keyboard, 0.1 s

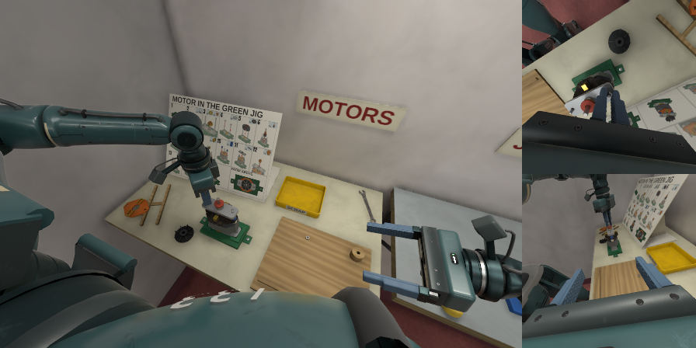R 204 355 166, -87 31 39, 42 0 91, 92. L -147 421 341, 0 100 -1, -43 0 90, 9. Base. Head 24 44. Camera 555, 0 69 72, 100 0 0

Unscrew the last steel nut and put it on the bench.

L> q12 x9
